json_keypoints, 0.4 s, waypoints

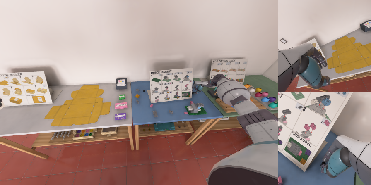R 667 -793 35, -1 17 -98, 100 3 0, 0, tips 21 44 153, 24 75 154, 9 54 87. L 590 478 393, 1 0 -100, -100 0 -1, 36, tips 21 -30 154, 30 -86 154, 5 -87 154. Base. Camera 170 -27 711, 69 -23 -69, -32 -95 0
{"right": {"points": [667.7, -814.2, 153.4, 656.6, -793.7, 35.3, 676.5, -793.1, 35.2], "thumb": [21.3, 44.4, 152.8], "index": [23.8, 74.9, 154.4], "middle": [8.7, 54.3, 87.1]}, "left": {"points": [588.5, 478.2, 513.4, 561.7, 477.7, 393.1, 617.3, 477.9, 393.6], "thumb": [20.7, -30.2, 153.6], "index": [29.9, -86.0, 154.3], "middle": [5.4, -86.6, 154.2]}, "base": [0.0, 0.0, 0.000]}

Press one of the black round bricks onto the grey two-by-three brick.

{"right": {"points": [626.4, -812.3, 193.1, 615.5, -790.2, 75.3, 635.5, -789.7, 75.2], "thumb": [22.7, 56.5, 149.1], "index": [25.6, 63.3, 150.9], "middle": [8.8, 54.2, 80.7]}, "left": {"points": [588.1, 479.0, 513.5, 561.4, 478.6, 393.3, 617.0, 478.8, 393.8], "thumb": [20.8, -30.2, 153.7], "index": [29.9, -87.2, 154.3]}, "base": [0.1, 0.3, 0.000]}
